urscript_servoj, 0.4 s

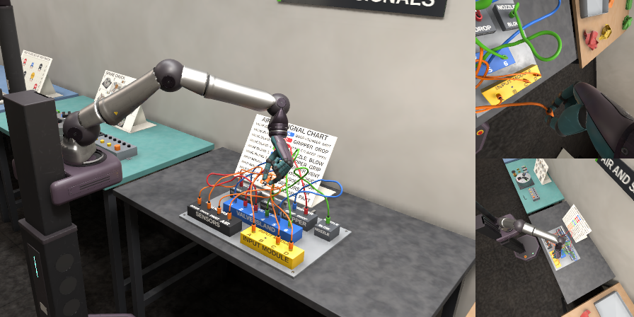R joints 53 58 12 49 137 -78 -152, 396 -515 1079, -59 24 -77, 15 -91 -39, 1, tips 19 35 124, 20 58 126, 7 45 62, -10 43 56, -22 42 51. Torso joints 786. Base. Camera -658 -1323 1726, 68 61 -40, 67 -74 2
servoj([0.9167, 1.0098, 0.2131, 0.8501, 2.3957, -1.3690, -2.6492])
rq_move(252)
set_thumb([0.019, 0.035, 0.124])
set_index([0.020, 0.058, 0.126])
set_middle([0.007, 0.045, 0.062])
set_ring([-0.010, 0.043, 0.056])
set_little([-0.022, 0.042, 0.051])
set_torso([0.786])
set_base([0.000, 0.000, 0.0000])

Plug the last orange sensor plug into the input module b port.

servoj([1.1506, 0.8643, 0.4153, 1.1137, 2.4506, -1.0554, -2.5268])
rq_move(255)
set_thumb([0.024, 0.058, 0.115])
set_index([0.020, 0.035, 0.115])
set_ring([-0.010, 0.042, 0.056])
set_little([-0.021, 0.042, 0.051])
